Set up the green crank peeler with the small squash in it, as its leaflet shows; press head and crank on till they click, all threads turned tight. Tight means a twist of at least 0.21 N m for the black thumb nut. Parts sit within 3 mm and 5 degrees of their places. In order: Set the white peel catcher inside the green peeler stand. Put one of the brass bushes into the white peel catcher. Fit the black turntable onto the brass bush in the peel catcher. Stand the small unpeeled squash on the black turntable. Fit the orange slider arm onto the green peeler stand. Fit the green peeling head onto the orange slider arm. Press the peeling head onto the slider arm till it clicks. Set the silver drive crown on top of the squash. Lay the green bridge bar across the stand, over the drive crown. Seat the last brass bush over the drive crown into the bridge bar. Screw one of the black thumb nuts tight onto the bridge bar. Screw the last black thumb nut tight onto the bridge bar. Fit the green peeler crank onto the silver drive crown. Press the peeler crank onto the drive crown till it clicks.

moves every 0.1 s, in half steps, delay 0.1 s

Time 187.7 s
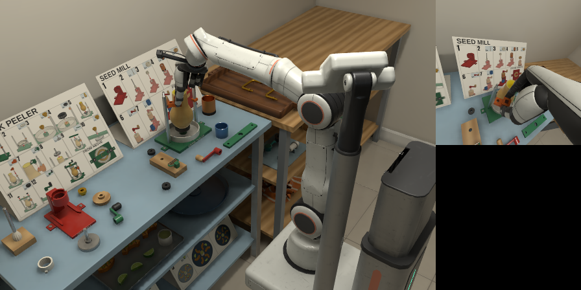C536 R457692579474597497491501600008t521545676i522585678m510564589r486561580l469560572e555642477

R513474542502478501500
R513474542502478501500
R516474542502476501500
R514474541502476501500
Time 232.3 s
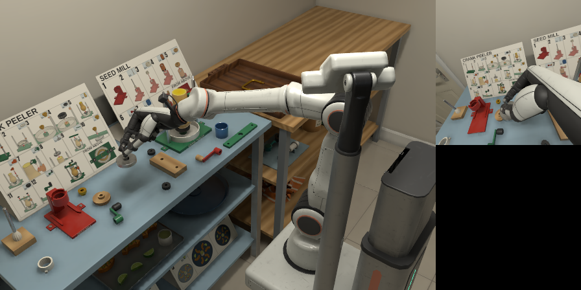C536 R420699523434565463451500587000t521551677i523576679m509564589r486561580l469559572e569643467

R535462564501524498500
R536460565500526500500
R537458568500526500500
R537456571501528498500
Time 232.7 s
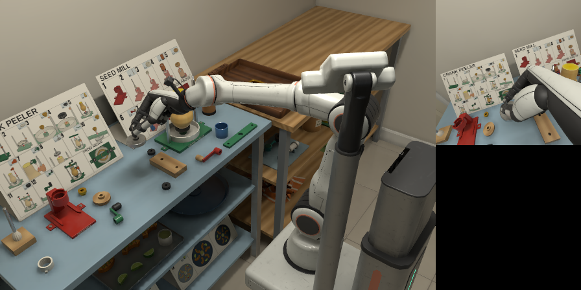C536 R426692535429565474466500594000t522551677i523576679m509564589r486561580l469559572e572643465

R541454576501530498500
R541452579501530498500
R541452581501530498500
R540452580501532498500
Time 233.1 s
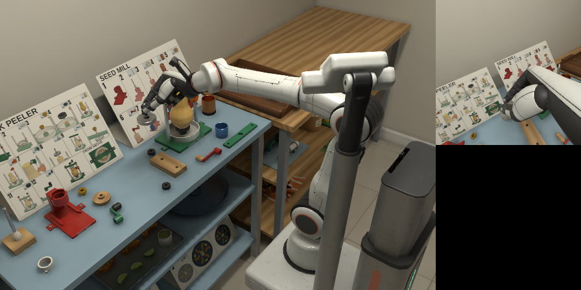C536 R435682552425565489486500599000t522551677i523576679m509564589r486561580l469559572e572644463

R541454581503534500500
R543458583503534500500
R542470587500534500500
R542482587500536500500
